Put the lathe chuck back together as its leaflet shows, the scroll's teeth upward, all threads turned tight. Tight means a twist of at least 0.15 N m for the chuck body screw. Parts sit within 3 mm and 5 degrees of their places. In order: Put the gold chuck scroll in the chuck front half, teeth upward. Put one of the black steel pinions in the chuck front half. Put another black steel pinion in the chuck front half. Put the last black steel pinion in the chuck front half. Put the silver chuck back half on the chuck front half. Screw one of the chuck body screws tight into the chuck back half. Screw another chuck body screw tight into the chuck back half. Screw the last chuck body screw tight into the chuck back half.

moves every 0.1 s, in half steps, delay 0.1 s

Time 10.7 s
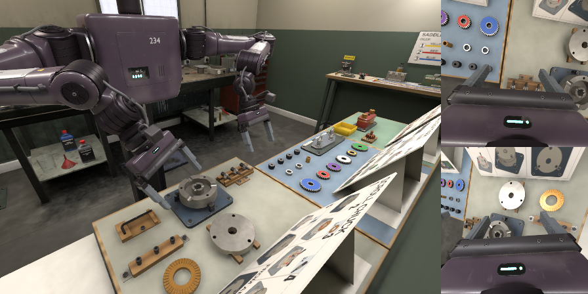C530 R480586347555583494447529420110e368526341 L539593414531589467427500432110e548518503

R484520472485512510500e518466491
R482516469487510509500e516468494
R482512469487510509500e516474494
R479510468487512506500e512474497
R480508470487510506500e514472496
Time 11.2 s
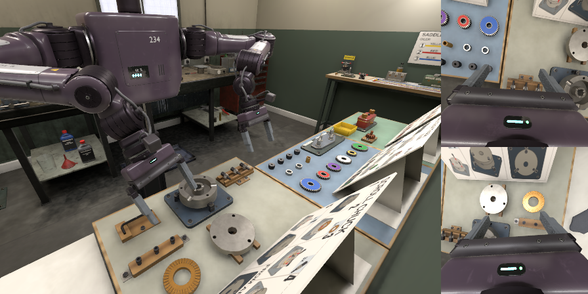C530 R476591338545586476436512424110e373516339 L539594414531589467427500432110e548518503

R481504472489508505500e511474498
R482500473491508504500e507476500
R482502476491508504500e507484500
R485500481492506503500e511486498
R487500484494506502500e511488498
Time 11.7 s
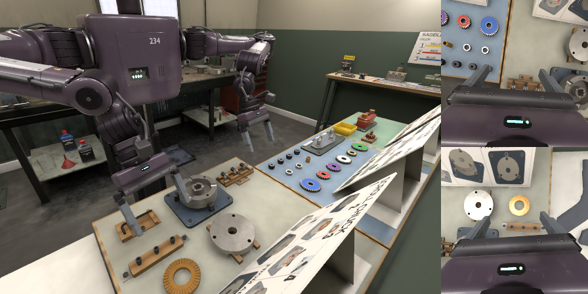C530 R471592331539585465430503428110e374510339 L539593414531589467427500432110e548518503

R491498489494504502500
R494498494
hold
hold
hold
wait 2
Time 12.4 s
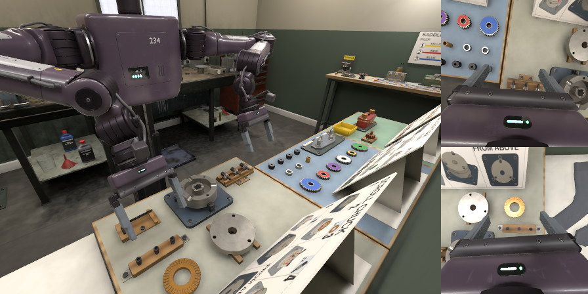C530 R470592329538584462429500430110e374509339 L539594414531589467427500432110e548518503

R497498502
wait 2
R498498501500500500493
R500506500
R503516498
R507536496
R512556492
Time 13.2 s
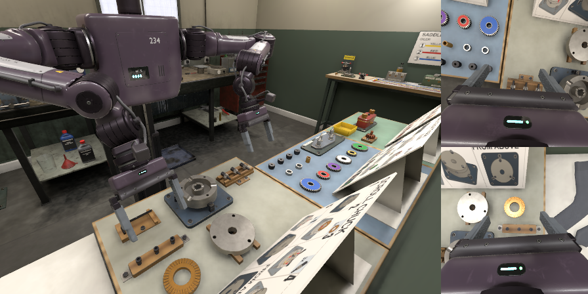C530 R471595328538584462429500430110e376511338 L539594414531589467427500432110e548518503

R517572486500500500500
R521578481e542528494
R521572481500500500500
R521558484
R512538489
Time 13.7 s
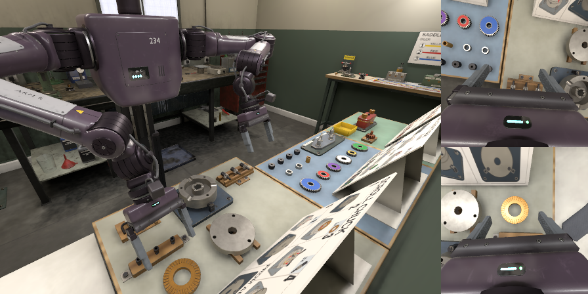C530 R476615323537585462429500430103e385519337 L539594414531589467427500432110e548518503

R504518495
R501506497
L497498502
R498498501
hold
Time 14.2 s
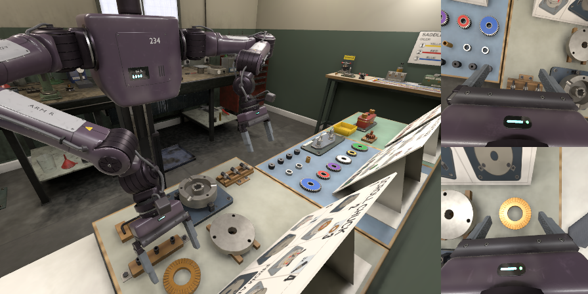C530 R478619322537585462429500430103e387521337 L539594414531589467427500432110e548518504

hold
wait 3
R502508496
R506516491
R509522489
R508526487
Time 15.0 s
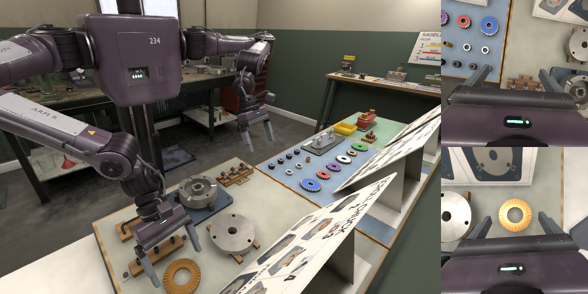C530 R480622320537585462429500430103e389522337 L539594414531589467427500432110e548518504

R508524490
R506518491
R502510496
hold
hold
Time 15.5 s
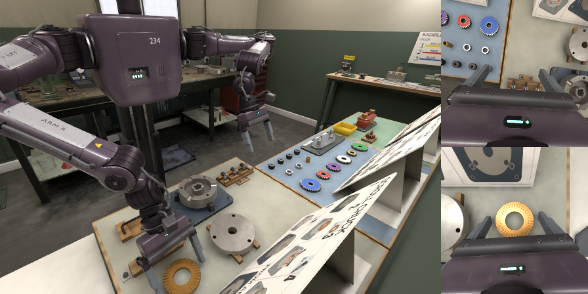C530 R481627318537585462429500430103e392525338 L539594414531589467427500432110e548518504

R498496501500500500460
R498498501500500500460
R498498501500500500460
R498498501
hold
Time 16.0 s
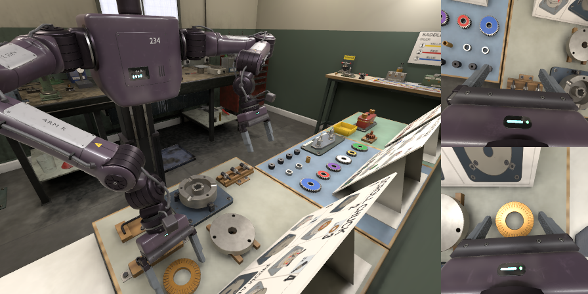C530 R481626318537585462429500430089e392525338 L539594414531589467427500432110e548518504

R498498501500500500460
R498498501500500500490
R498498501500500500490
R498498501500500500490
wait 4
R498490501
R498478501
R500460507499500498500
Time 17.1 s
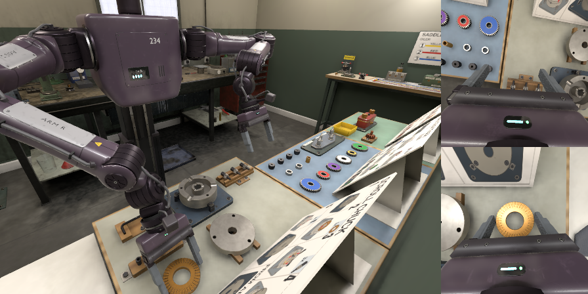C530 R481625318537585462429500430086e391524338 L539594414531589467427500432110e548518504

R499450520
R501438538500498500500
R502434557
R505440576500496500500e511474498
R505448590e523478499
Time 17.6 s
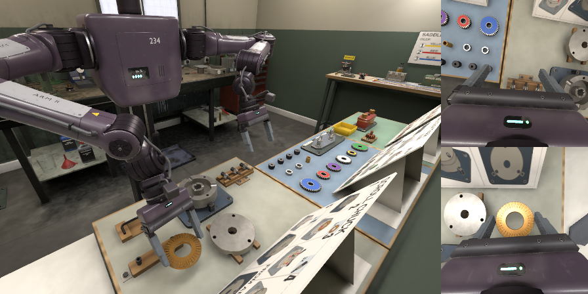C530 R482609330538585463430500428086e389517337 L539593414531589467427500432110e548518504

R506462602500496500500e536488500
R506476606500496500500e548498504
R507488611500496500500e562506507
R507496611500496500500e574508510
R506502609500496500500
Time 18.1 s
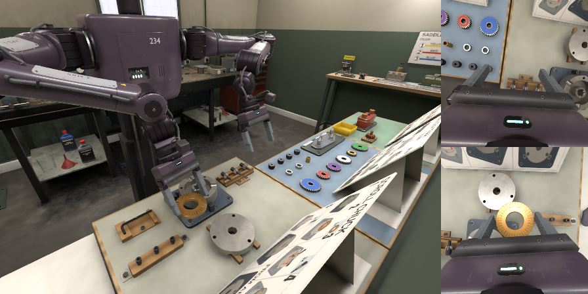C530 R484604356539585464433500426086e399516338 L539594414531589467427500432110e548518504

R504504603500496500500
R502508590500496500500
R503510573e569506531
R501510548500498500500e550494524
R499506527e531490513
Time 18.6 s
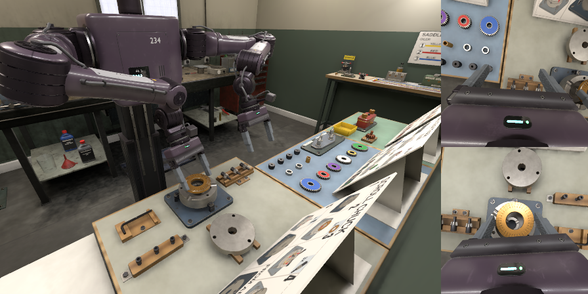C530 R486607381540585465435499424086e423519346 L539594414531589467427500432110e548518503

Re512492507
R497498502
hold
hold
hold
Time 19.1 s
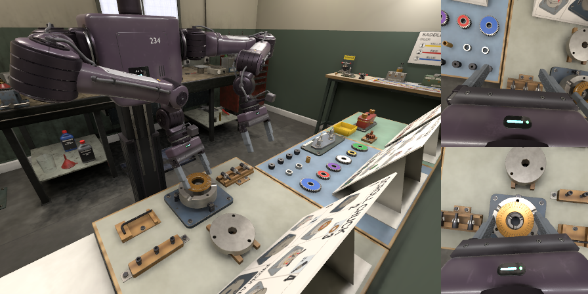C530 R486608382540585466435500424086e425518347 L539594414531589467427500432110e548518503

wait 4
R496496501499500498500
hold
R496500501
R496504501
R496508501
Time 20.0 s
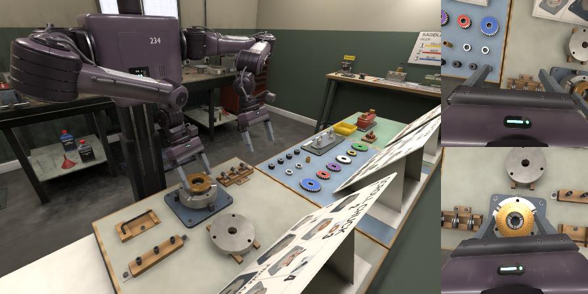C530 R486608382540585465435500424086e425519347 L539594414531589467427500432110e548518503

R496508501
R496506501
R497506502
R498506501
R498506501
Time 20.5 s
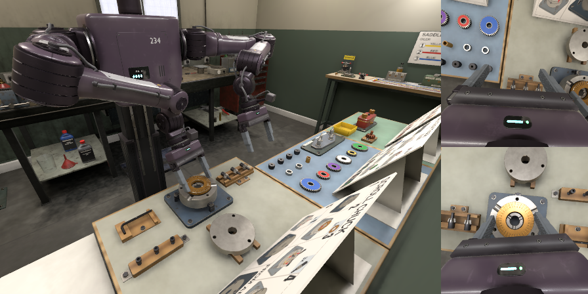C530 R486611382540585465435500424086e425521347 L539594414531589467427500432110e548518503

R496506501
R496504501
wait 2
R497498502
hold
R498500501500500500510
hold
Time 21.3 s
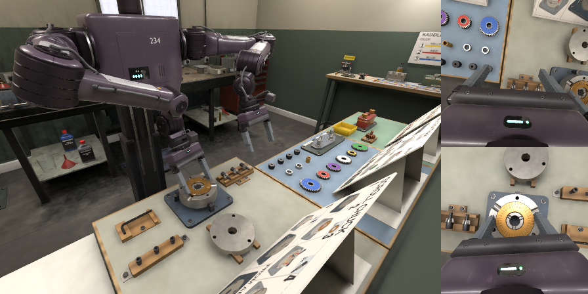C530 R486613382541585465435500424086e425521347 L539594414531589467427500432110e548518503

hold
hold
hold
hold
hold
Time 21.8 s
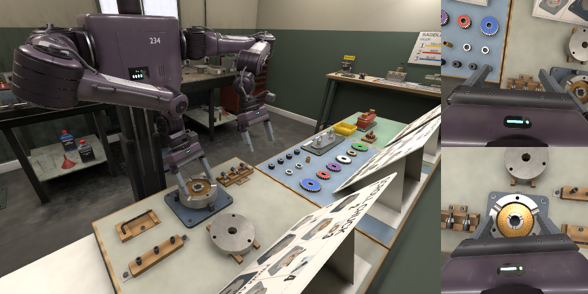C530 R486613382541585466435500424096e425521347 L539594414531589467427500432110e548518503

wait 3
R497486499 L488502501500500500460
R494470499500500500464 L477506501499502498460
R489456491e490460492 L455514504499502498460
R478452478500504500500e483440492 L431522505500502500500
R457464454501508502500e452448479 L412530506502504499500
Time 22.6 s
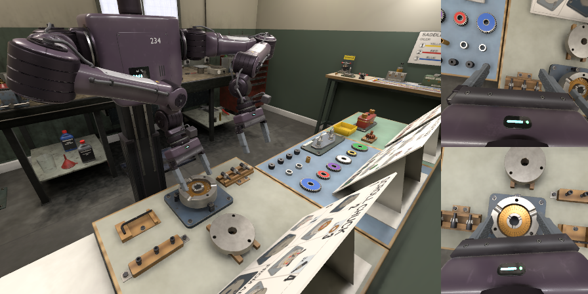C530 R484606381541585465435500424082e423513346 L533596415531589466426500432106e549520499

R439476435504510502500e415466466 L402538505502504499460
R429482422504512502500 L399546500500504500460e508522396
R428482418503512501500 L407548497500506500464e497506384
R427484419501512502500e368502482 L432550495e492506402
R428486421502512503500 L459548493500502500500e489518440
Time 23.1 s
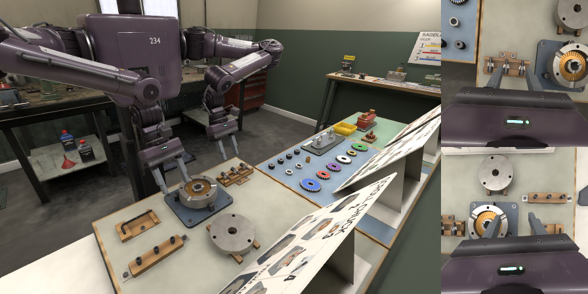C530 R468600361535586464428501431060e392508338 L508609415529589465423500436035e549525471

R429490420502512503500 L482538495500502500500e494518477
R431492421502512503500 L498524497500502500500
R434492426501512502500 L500510500
R441492434501512502500
R455494451501508502500
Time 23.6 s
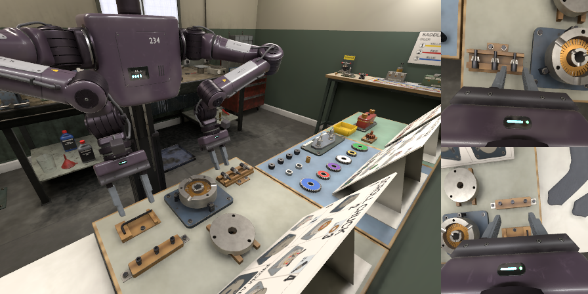C530 R449597339529588462420501440060e360510343 L504616413529589465422500437034e548528468

R473496470501504502500
R487498487
R497498499498502501500
hold
hold
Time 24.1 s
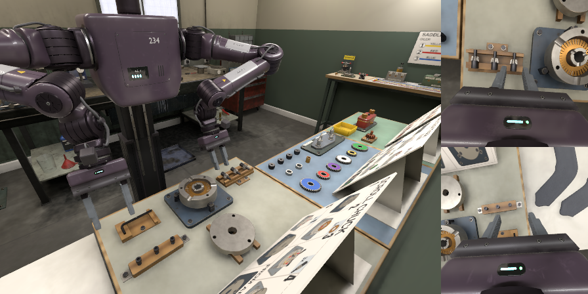C530 R443597333527588462418500442060e356510345 L504616413529589465422500437034e548527468

R499498503
hold
hold
L497498502
hold
hold
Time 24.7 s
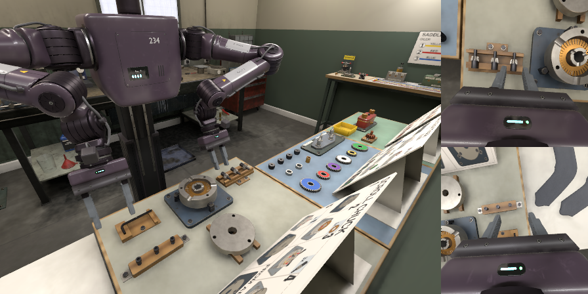C530 R444597333527588461418500442060e356510345 L504616413529589465422500437034e548527467

hold
hold
hold
hold
hold
hold
L501500502
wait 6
L503506501
L506514498
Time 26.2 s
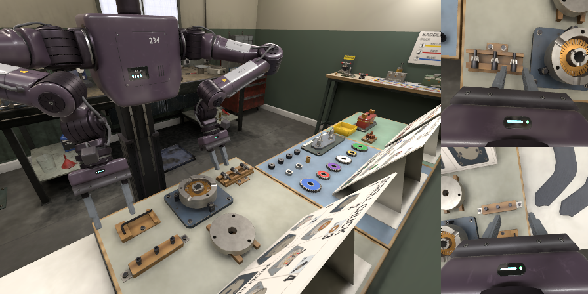C530 R443597333527588462418500442060e356510345 L504616413529589465422500437034e548528468

L507520496
L505522497498498501500
L505520497
L503514498
L502506499500500500500
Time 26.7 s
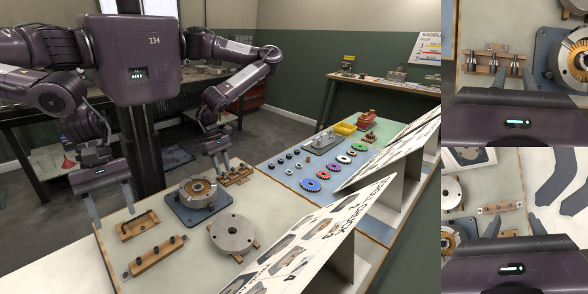C530 R444597333527588461418500442060e356510345 L506622412529589465423500436034e548530470

hold
hold
L498498501500500500466
hold
hold
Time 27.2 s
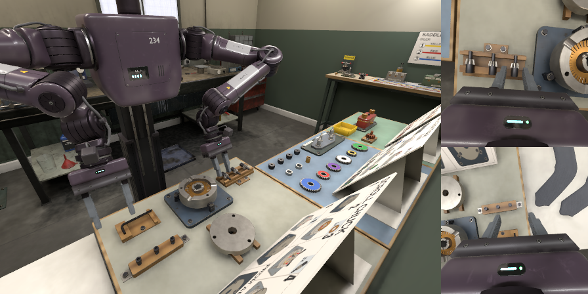C530 R444597333527588461418500442060e356510345 L507623411529589465423500436034e548530470

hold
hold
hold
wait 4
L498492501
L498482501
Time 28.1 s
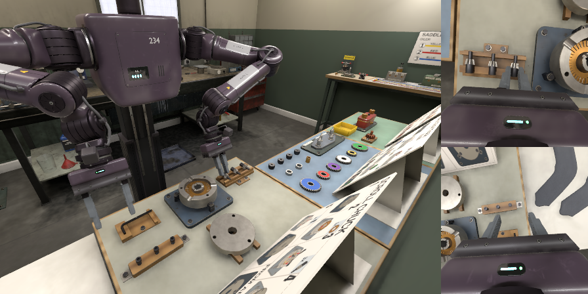C530 R444597333527588461418500442060e356510345 L507622411529589465423500436015e548529470

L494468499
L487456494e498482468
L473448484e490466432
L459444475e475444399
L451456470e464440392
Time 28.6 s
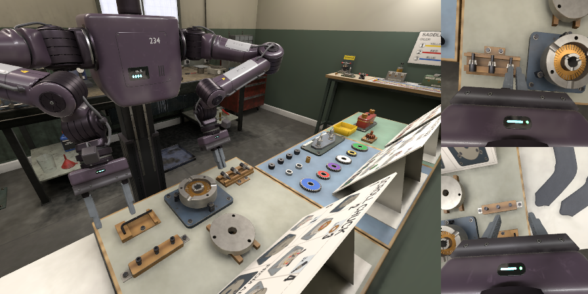C530 R444597333527588461418500442060e356510345 L503613409529589465423500436000e547525462

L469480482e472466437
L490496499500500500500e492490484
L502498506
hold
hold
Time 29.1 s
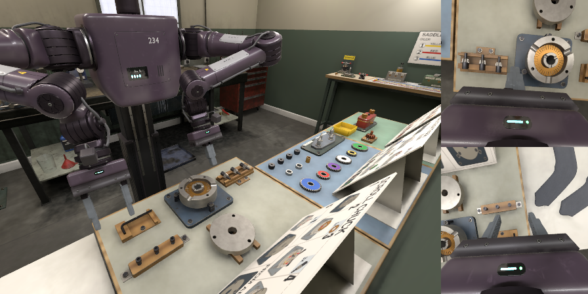C530 R443597333527588462418500442060e356510344 L497608405529589465423500436000e542517448

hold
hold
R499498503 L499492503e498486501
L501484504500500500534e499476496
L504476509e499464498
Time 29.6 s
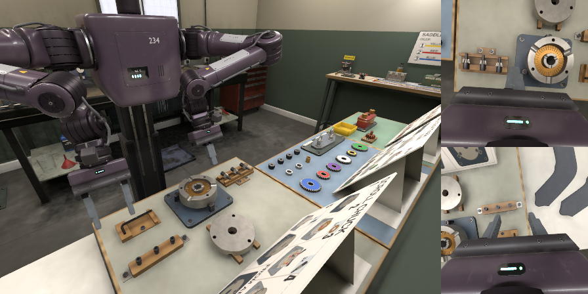C530 R443597333527588462418500443060e356510345 L497606405529589465423500436000e541514447

L508474516e503458512
L515484526e515480533
L523500538e524506547
L526526538500498500500
L523548530
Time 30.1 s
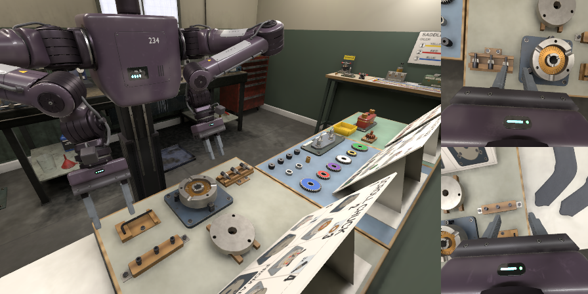C530 R443597333527588462418500442060e356510344 L501603411529589465423500436034e545511456

L515554519
L507550507
L504534502500498500500
L501518502
hold
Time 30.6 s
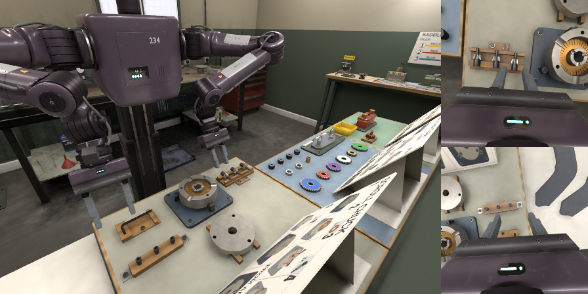C530 R444597333527588462418500442060e356510344 L505616414530589466424500435034e547518460

hold
hold
hold
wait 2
L500508500
L502516496500502500500
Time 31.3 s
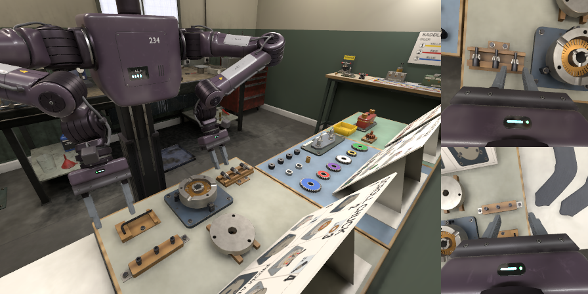C530 R444597333527588461418500442060e356510344 L505617414529589466424500435034e547519460

L504520492
L506520491
L506518494
L503514498
hold
